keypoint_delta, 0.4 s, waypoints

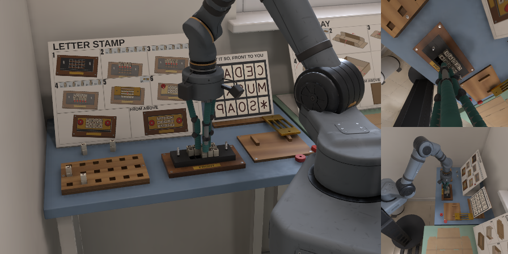R 23 596 1162, 0 100 0, -27 1 96, 14. Base. Camera 658, -1 43 91, 100 2 0

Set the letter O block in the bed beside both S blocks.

R500500500504501488496501512 B500500500
